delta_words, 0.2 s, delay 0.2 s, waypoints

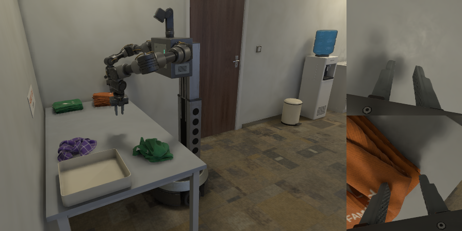R -600 574 2192, 0 100 0, 37 0 93, 44. L -368 522 1434, -13 97 23, 89 1 47, 28. Base. Camera 1454, -1 36 93, 100 2 0

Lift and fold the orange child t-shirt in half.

R down 9 tipaway 0 L right 0 B500500499
